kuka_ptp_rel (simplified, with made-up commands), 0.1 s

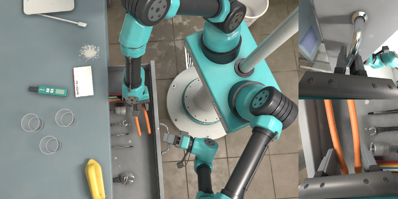R joints -18 44 122 42 8 78, 470 -23 95, 10 46 -88, 98 -21 0, 53. L joints 33 68 136 115 84 52, 414 143 51, 78 -63 -6, 5 -3 100, 11. Camera 519 184 1374, -8 -17 -98, -92 39 1

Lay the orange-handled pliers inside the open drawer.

R: PTP_REL {A1 1.27, A2 1.93, A3 -1.03, A4 5.51, A5 -0.37, A6 -6.80}
R: GRIP(42.8)
L: GRIP(0.3)
